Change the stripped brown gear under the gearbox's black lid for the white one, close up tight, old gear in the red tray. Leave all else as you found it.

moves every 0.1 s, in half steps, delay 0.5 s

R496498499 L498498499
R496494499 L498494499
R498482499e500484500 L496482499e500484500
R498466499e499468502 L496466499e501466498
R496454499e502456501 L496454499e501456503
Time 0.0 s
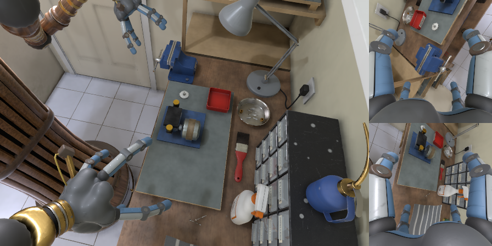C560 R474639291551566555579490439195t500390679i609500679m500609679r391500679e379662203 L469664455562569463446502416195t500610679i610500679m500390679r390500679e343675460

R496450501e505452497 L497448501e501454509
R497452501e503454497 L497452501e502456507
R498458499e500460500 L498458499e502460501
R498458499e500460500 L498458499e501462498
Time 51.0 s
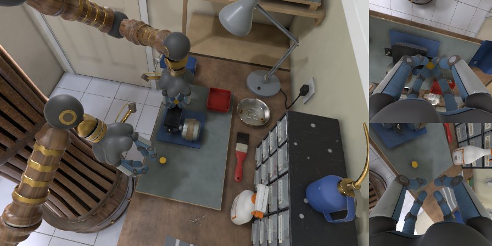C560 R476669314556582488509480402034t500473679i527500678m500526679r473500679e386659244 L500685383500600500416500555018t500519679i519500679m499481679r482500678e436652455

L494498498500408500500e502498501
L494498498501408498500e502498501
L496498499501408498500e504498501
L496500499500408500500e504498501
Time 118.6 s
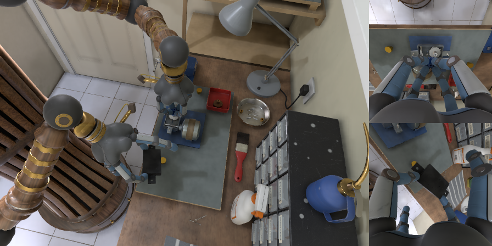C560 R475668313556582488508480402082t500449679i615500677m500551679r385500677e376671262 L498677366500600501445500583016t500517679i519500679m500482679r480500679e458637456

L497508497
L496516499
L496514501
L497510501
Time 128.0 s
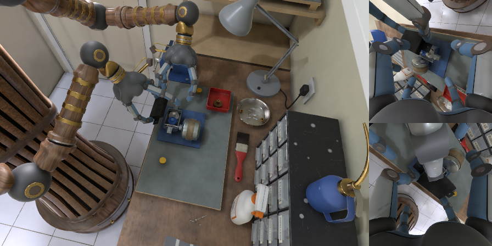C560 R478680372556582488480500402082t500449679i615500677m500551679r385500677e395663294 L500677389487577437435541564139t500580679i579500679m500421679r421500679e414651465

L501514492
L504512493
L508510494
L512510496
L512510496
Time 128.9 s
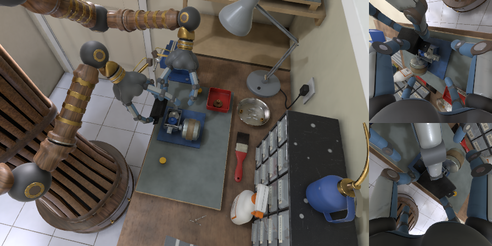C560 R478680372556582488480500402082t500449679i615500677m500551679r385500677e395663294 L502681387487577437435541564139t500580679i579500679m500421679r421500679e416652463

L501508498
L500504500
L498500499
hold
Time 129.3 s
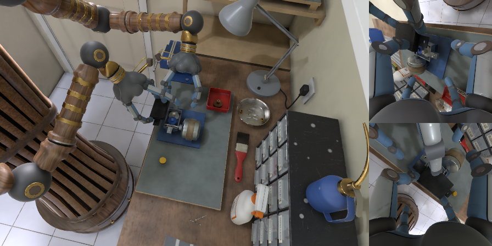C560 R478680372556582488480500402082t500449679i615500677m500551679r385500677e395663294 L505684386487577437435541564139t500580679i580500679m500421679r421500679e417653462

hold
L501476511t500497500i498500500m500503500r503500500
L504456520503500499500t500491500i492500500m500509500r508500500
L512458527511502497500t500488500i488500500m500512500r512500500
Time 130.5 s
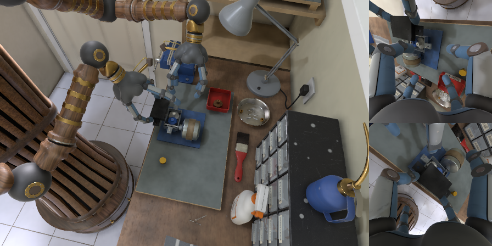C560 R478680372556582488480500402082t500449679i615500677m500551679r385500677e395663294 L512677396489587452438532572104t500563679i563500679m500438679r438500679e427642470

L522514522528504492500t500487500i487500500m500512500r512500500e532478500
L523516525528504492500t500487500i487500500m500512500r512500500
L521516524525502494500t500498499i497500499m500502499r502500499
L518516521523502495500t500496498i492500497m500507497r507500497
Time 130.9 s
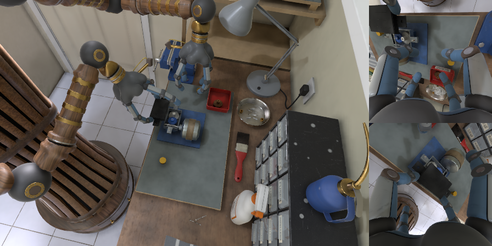C560 R478680372556582488480500402082t500449679i615500677m500551679r385500677e395663294 L518679402494595471442520579075t500547679i549500679m500453679r452500679e434634473

L516514516519502494500t500497500i497500500m500503500r503500500e520500490
L508506509512502496500t500497501i496500501e510510489
Lt500497501i498500501m500502501r502500501
Lt500498499i497500499r502500499
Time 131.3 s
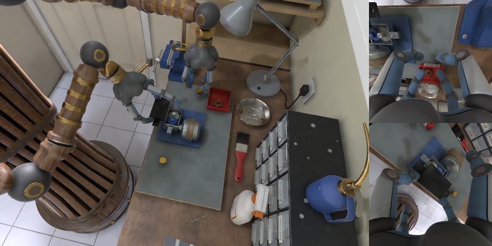C560 R478680372556582488480500402082t500449679i615500677m499551679r385500677e395663294 L524683408498600491444506583048t500533679i535500679m500465679r465500679e441629473

Lt500494498i492500497m500508497r508500497
R499498497 Lt500499500i498500500m500501500r501500500
R512500496501500503500 Lt500497499i495500498m500505498r505500498
R527502494502500507500 Lt500503501i503500502m500498502r498500502
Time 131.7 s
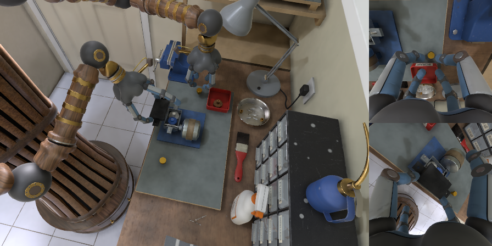C560 R478680372556582488480500402082t500449679i615500677m499551679r385500677e395663294 L527685411500600500446500584043t500531679i531500679m500468679r468500679e443629472

R539502492503498511500 Li503500501
R543504491503498511500m501481494
R539506492503500509500
R530510493503500509500
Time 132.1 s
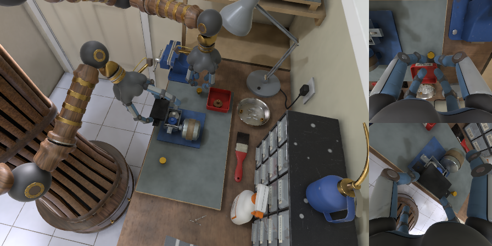C560 R479680371555583489479500402082t500449679i615500677m499551679r385500677e396663294 L526685411500600500445500584036t500527678i527500678m500472677r472500677e443629472

R515512494
R501512496
R496508499
hold
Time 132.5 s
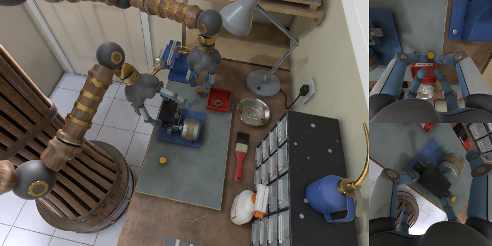C560 R489682370548587490480500402082t500449679i615500677m499551679r385500677e402658295 L527685411500600500445500584040t500530679i530500679m500470679r470500679e443629472

hold
hold
R498502499 L498510499
R497506501 L498526499
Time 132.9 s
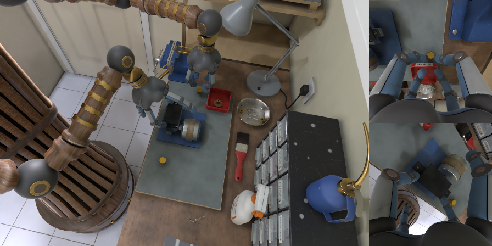C560 R491685369546588491480500402082t500449679i615500677m500551679r385500677e402658295 L527685411500600500445500584040t500530679i530500679m500470679r470500679e443629472

R497508501 L500540500
R496508499 L499548502
R496508499 L497544501
R496508499e505496497 L498534499
R498508499 L496526499
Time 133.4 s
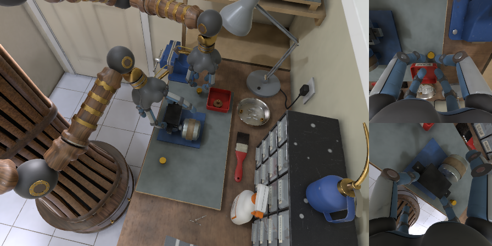C560 R491686369546588491480500402082t500449679i615500677m500551679r385500677e402658295 L527687411500600500445500584040t500530679i530500679m500470679r470500679e443631472

R499508497 L496520499
hold
L498500499
hold
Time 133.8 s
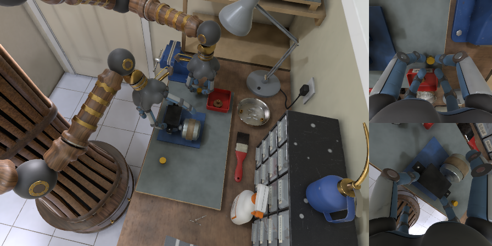C560 R491688370546588491480500402082t500449679i615500677m500551679r385500677e401659295 L527697411500600500445500584040t500530679i530500679m500470679r470500679e441634470

hold
R498500499t500510497m500486496 L496496501t500498500i497500500m500503500r503500500
Rt500503499m500495499 Lt500496500i495500500m500506500r505500500
Rt500499500m500501500 Lt500495500r505500500
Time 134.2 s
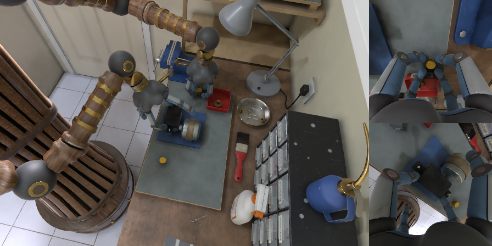C560 R491690369546588491480500402082t500449679i615500677m500551679r385500677e401659294 L527701411500600500445500584040t500530679i530500679m500470679r470500679e440635469

Rt500499500m500501500 Lt500496500i495500500m500506500r506500500
Rt500498500m500502500 Lt500496500i495500500m500506500r506500500
Rt500498500m500502500 Lt500496500i495500500m500506500r506500500
Rt500494500i507500497m499506500r493500497 Lt500496500i495500500m500506499r506500499
R496496501t500489500i519500490m499513500r483500491 L496494499500498500500t500495500i495500499m500507499r506500499
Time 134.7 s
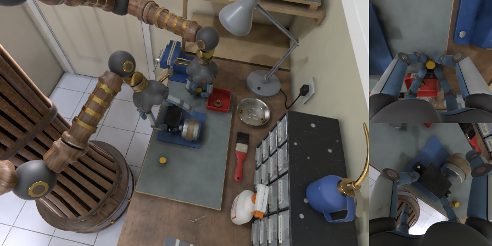C560 R491690369546588491480500402084t500448679i615500677m500552679r385500677e401659294 L527701411500600500445500584032t500526679i526500679m500475679r474500679e440635470

R487484502i520500489m500513500r483500491 L496480499500492500500t500496498i494500496m500507496r507500496
R478470501500498500500i519500488m500507500r484500490 L496462499500480500500t500489493i483500490m500518489r517500490
R470460494i514500490r485500489 L498440499500452500500t500482488i473500483m499527481r527500482
R464454482498496499500i509500492r488500490 L496424499500424500500t500481488i472500482m499528481r528500482
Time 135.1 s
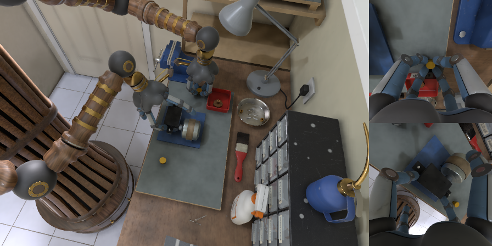C560 R491690369546588491480500402090t500445679i616500676m500554678r384500677e401659295 L527701411500600500445500584022t500522679i522500679m500480680r480500680e440635470

R470460452494492498500i505500495r491500493 L495420496500410500500t500482489
R476472427492490497500i503500497e482516454 L492424493500406500500
R481480420491490497500e477516450 L485440487500412500500m499527482
R484484423491490497500i505500496e475516456 L480458478500420500500
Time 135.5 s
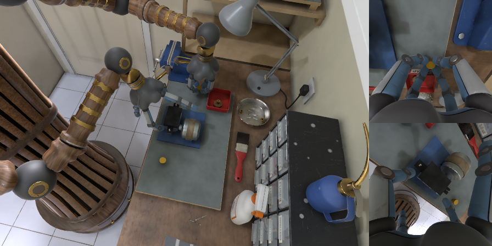C560 R487684369546588491481500402110t500436679i640500663m500565679r363500665e400659294 L527693411500600500430500571018t500521678i520500678m501482679r482500678e441635469

R484486427492490497500i505500496e474516459 L473470474500424500500e509512486
R484486427492490497500e473516461 L467482468502424501500e507494504
R484484427491490497500 L461490464500424500500e504490506
R484486427490492499500 L459494459499426502500e503494503
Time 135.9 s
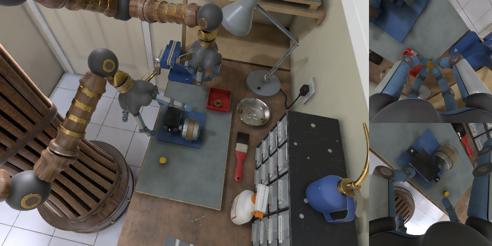C560 R482677356549587491489496401110t500436679i642500661m500565679r354500658e395663285 L525678410501600500401501510018t500520678i520500678m501483678r482500678e442641464

R486486430492492499500 L459496459499426502500e504496501
R486486430492492497500 L459496459500426500500e502498501
R486486434492492497500 L459496459498426499500e502498501
R487486439492492497500 L459496459498426499500e504498499
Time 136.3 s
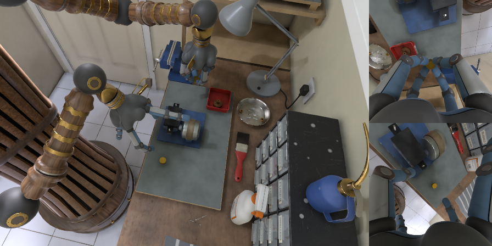C560 R480674339552585490497491400110t500436679i645500659m500565679r354500658e387668276 L519673403501600500412501452018t500520678i520500678m501483678r482500678e443642463

R487488445492494497500 L459498459497426501500e508500496
R491490457494496500500 L459498459499426502500e508500494
R493494470496496501500 L460502461500430500500e507502492
R495496484 L472512471500450500500e498510493
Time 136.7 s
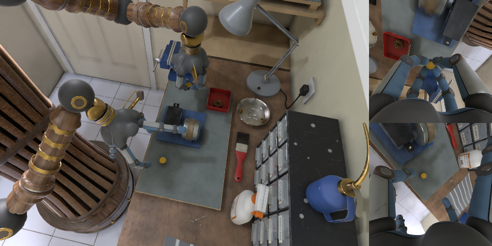C560 R477671324555583489504485401110t500436679i645500659m500565679r354500658e379671269 L510673393501600500452501412018t500520678i520500678m501483678r482500678e443641463

L484522486498474499500
L493514496497490501500
L496502499t500482489i473499483r527501483
hold
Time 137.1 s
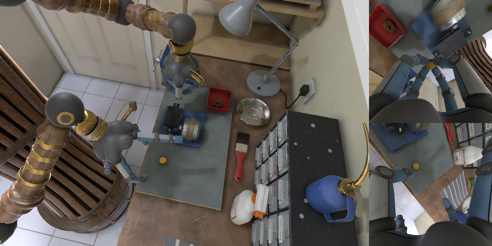C560 R476669314556582489509481402110t500436679i645500659m500565679r354500658e374673266 L502673384500600501507501400018t500520678i520500678m501483678r482500678e444642462

hold
L497510501501496498500
L497522501501490498500
L497520501500492500500
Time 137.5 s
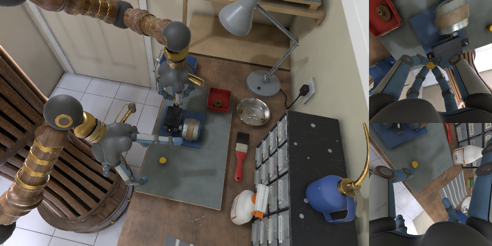C560 R475669314556582488509480402110t500436679i645500659m500565679r354500658e374673266 L500677383500600500519500402018t500520678i520500678m501483678r482500678e442644460

L497516501
L497514501
L496512499
L496512499
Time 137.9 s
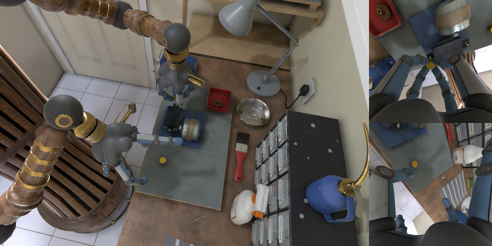C560 R475669314556582488509480402110t500436679i645500659m500565679r354500658e374673266 L500679383500600500522500403018t500520678i520500678m500483678r482500678e441646460

L498510499
L498504499
hold
hold
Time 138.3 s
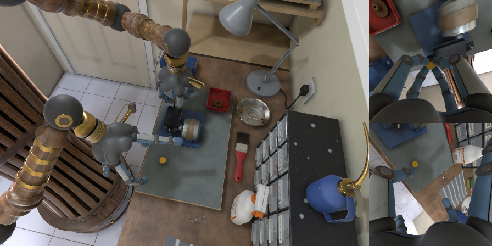C560 R475669314556582488509480402110t500436679i645500659m500565679r354500658e374673266 L500683383500600500524500403018t500520678i520500678m500483678r482500678e439647460

L498500499500506500500
L498500499500518500500
L498500499500534500500e515474520
L498500499501550498500
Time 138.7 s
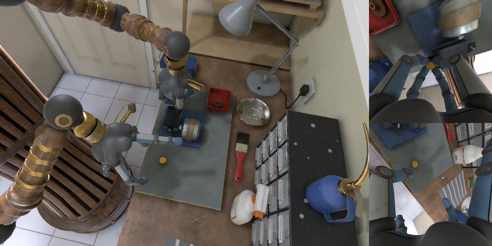C560 R475669314556582488509480402110t500436679i645500659m500565679r354500658e374673266 L500685383500600500524500403018t500520678i519500678m500482678r482500678e438648459

L496500499501574498500
L496500499500594500500e530436537
L496500499499602502500
L496500499500604500500e531430534
L496500499500604500500
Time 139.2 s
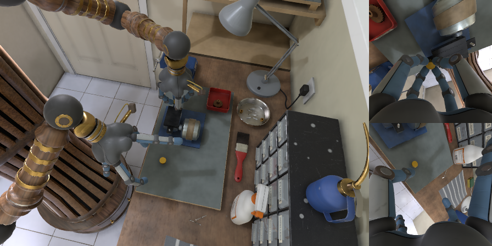C560 R475669314556582488509480402110t500436679i645500659m500565679r354500658e374673266 L500685383500600500505500400018t500520678i519500678m500482678r482500678e440643463

L496500499499604502500
L496500499499600502500e520454515
L496500501500594500500e508478507
L494500500500592500500e499496502
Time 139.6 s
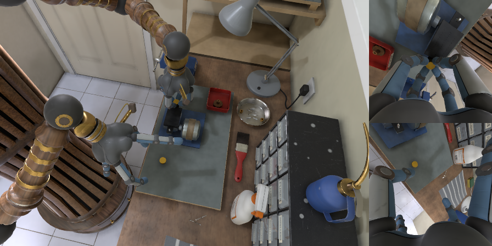C560 R475669314556582488509480402110t500436679i645500659m500565679r354500658e374673266 L500685383500600500438500421018t500520678i519500678m500482678r482500678e447628471

L494500500499594502500i473501483m501527482e498502499
L494500500499594502500e501502498
L494500500500594500500e501502498
L494500500500594500500e501504498
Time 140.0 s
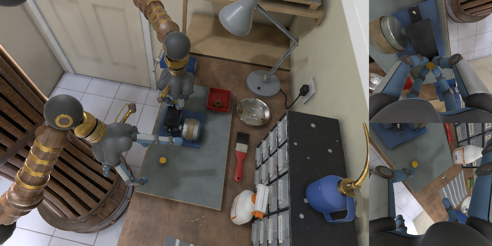C560 R475669314556582488509480402110t500436679i645500659m500565679r354500658e374673266 L501685383500600500401500488018t500520678i519499678m500482678r482500678e452618474

L494500500500592500500e501502498
L494500500502592501500e501504498
L495500503502594501500e501502498
L495500503502594501500e503500499
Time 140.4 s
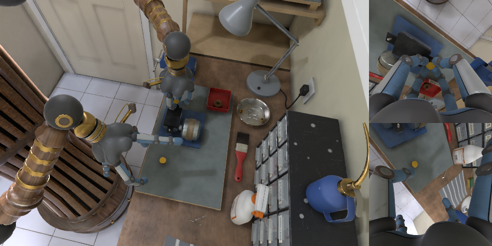C560 R475669314556582488509480402110t500436679i645500659m500565679r354500658e374673266 L501685383500600500417500556018t500520677i519500678m500482678r482499678e451618475

L495500503500592500500e500500500
L495500503500592500500e497502501
L495500503502594501500e501504498
L495500503502594501500e503502497
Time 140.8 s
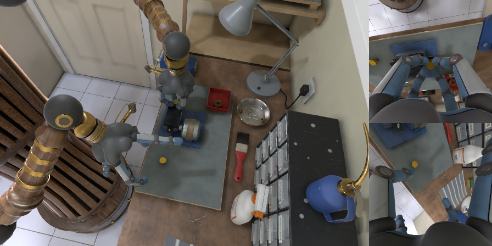C560 R475669314556582488509480402110t500436679i645500659m500565679r354500658e374673266 L500685382500600500475500597018t500520677i519500678m500482678r482499678e451618475

L497500503500594500500e500500500
L497500503501592498500e500500500
L497500503501592498500e501502498
L497500503502594501500e501502498
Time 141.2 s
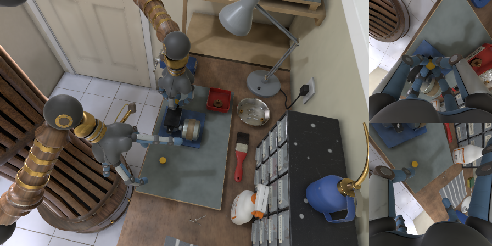C560 R475669314556582488509480402110t500436679i645500659m500565679r354500658e374673266 L500685382500600499546501589018t500520677i519500678m500482678r482499678e451618474

L497500503502594501500e501502498
L497500501500592500500e501502498
L497500501501586498500e500502500
L497500501501554498500
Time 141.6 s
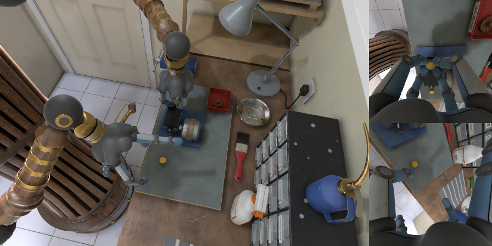C560 R475669314556582488509480402110t500436679i645500659m500565679r354500658e374673266 L500685382500600499593500537018t500520678i519500678m500482678r482500678e451618475

hold
hold
hold
Rt500497501i500500499m500502501r501500501
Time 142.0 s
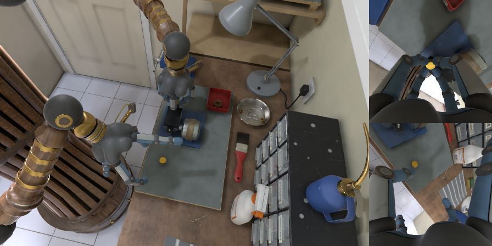C560 R475669314556582488509480402110t500436679i645500659m500565679r354500658e374673266 L500685383500600500594500466018t500520678i519500678m500482678r482500678e451618475

Rt500486503i492500506m500512503r510500507
Rt500473503i479500514m500528503r522500515
Rt500465500i472500515m500538500r530500517
Rt500471498i477500510m500532497r526500513
Rt500481497
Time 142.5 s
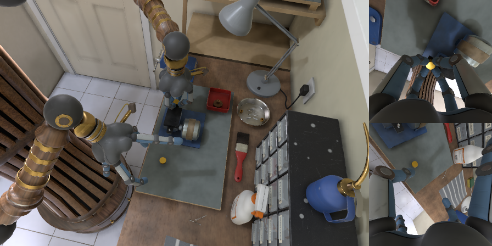C560 R475669314556582488509480402110t500436679i645500659m500565679r354500658e374673266 L500685383500600500588500452018t500520678i519500678m500482678r482500678e451617475

Rt500490498r507500503
hold
Rt500499500
Rt500512500i494500500m500494500r507500500 Lt500491495i486500492m500514492r515500492e496512494
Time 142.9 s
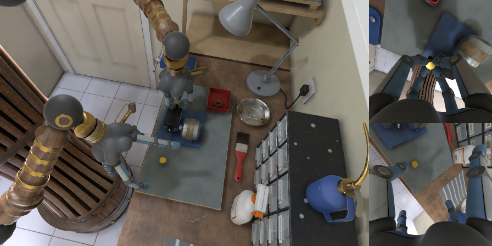C560 R475669314556582488509480402174t500403681i618500677m500597682r379500674e374673266 L500685383500600500588500452018t500520678i519500678m500482678r482500678e451617475

Rt500513500i488500500m500489500r512500500 Lt500501500i499500500m500501500r501500500e492522491
Rt500511499i488500500m500488500r512500500 L497500501500494500500i501500500m500499500r499500500e489524494
Rt500507500i489500500m500489500r512500500 L499500502500486500500t500501500i501500500m500499500r499500500e494520494
Rt500505500i488500500m500489500r512500500 L499500502500474500500t500501499i502500499m500498499r498500499
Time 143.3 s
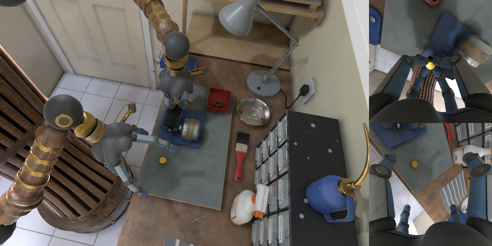C560 R475669314556582488509480402195t500389679i609500679m500609679r390500678e374673266 L500685383500600500588500452018t500520678i519500678m500482678r482500678e451617475

Rt500505500i488500500m500489500r512500500 L498500499500458500500t500502499m500498499r498500499
Rt500505500i488500500m500489500r512500500 L496498499501438498500i502500500
Rt500507500i488500500m500489500r512500500 L496498499503416499500m500499500e477556473
Rt500508500i488500500m500489500r512500500 L498498499502402501500t500499500
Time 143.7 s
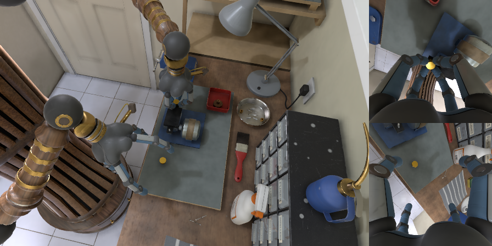C560 R475669314556582488509480402175t500403679i597500679m500597679r402500679e374673266 L500685383500600499589500455022t500522678i521500679m500481679r480500679e449622474

Rt500509500i488500500m500488500r512500500 L496498499500398500500
Rt500509500i488500500m500488500r512500500 L496498499500398500500
Rt500509500i488500500m500488500r512500500 L498500499502398501500e474570451
Rt500509500i488500500m500488500r512500500 L498500499502400501500
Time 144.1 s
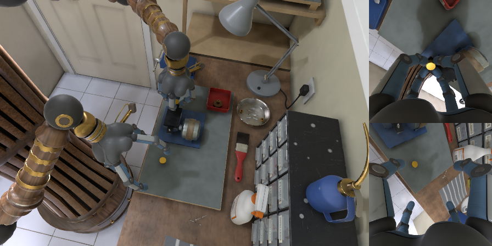C560 R475669314556582488509480402155t500410679i583500679m500584679r417500679e374673266 L500685383500600500600500493026t500524677i523500678m501479678r477499678e445631470

Rt500509500i488500500m500488500r512500500 L496498499503404499500e482548458
Rt500511500i488500500m500488500r512500500 L496498499503408499500e494520481
Rt500512500i488500500m500488500r512500500 L498498499500408500500e501504496
Rt500512500i488500500m500487500r512500500 L498498499500408500500e504498499
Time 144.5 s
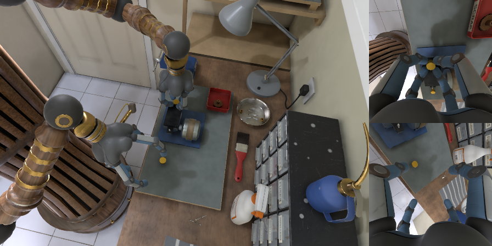C560 R475669314556582488509480402130t500421679i569500679m500570679r431500679e374673266 L500685383500600499575501566025t500523677i523500678m501478678r477499678e439646461

Rt500512500i488500500m500487500r512500500 L496498499500408500500e504498499
Rt500513500i488500500m500487500r512500500 L496498499500408500500e504498501
Rt500513500i487500500m500487500r512500500 L498498499500408500500e502498501
Rt500513500i487500500m500487500r512500500 L498498499500408500500e503498499
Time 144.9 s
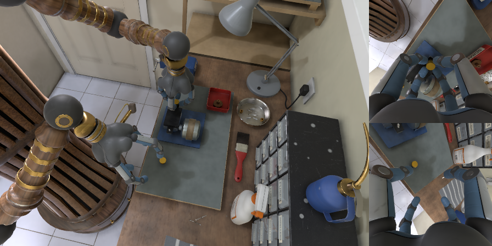C560 R475669313556582488509480402103t500433679i555500679m500556679r445500679e374673266 L500685383500600500510500599025t500523677i523500678m501478678r477499678e436652455

Rt500513500i494500500m500494500r505500500 L496500501500408500500e502500501
Rt500513500i495500500m500494500r506500500 L496500501500408500500e502500501
Rt500502499i496500499m500495499r504500499 L498498499500406500500e502498501
Rt500507496i486500494m500486494r515500494 L498498499500406500500e503498499
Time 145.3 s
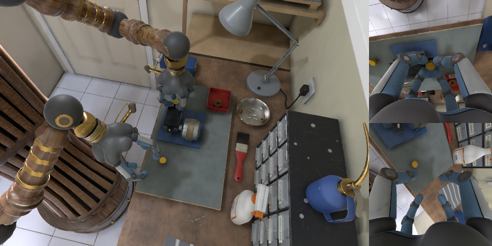C560 R475669314556582488509480402072t500449679i541500679m500541679r459500679e374673266 L500685383500600500442500582025t500523677i523500678m501478678r477499678e436652455

Rt500505500i499500500m500499500r501500500 L496498499500408500500t500500501m499500500r499500500e502500501
Rt500508498i493500497m500493497r507500497 L496498499500408500500t500501501i501500500m499498500r498500500e502500501
Rt500511495i487500493m500486493r513500493 L498496499501408498500e502498501
Rt500500501i505500502m500505502r496500502 L498498499501408498500m500498500e501498503
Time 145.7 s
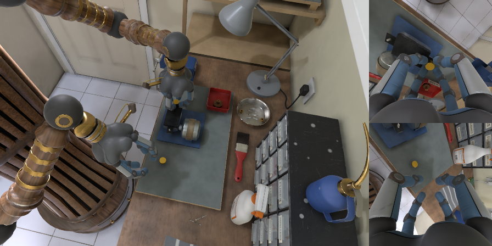C560 R475669314556582488509480402047t500465679i531500679m500531679r468500679e374673266 L500685383500600500403500523026t500523677i523500678m501477679r477499678e436652455

Ri509500504m500509504 L496498501500408500500t500501501i501500501r499501501e499500502
L496498501498408499500t500502501i501500501e500500500
L498498499498408499500e502500501
L498498499500408500500i501500500m500499500e502498501
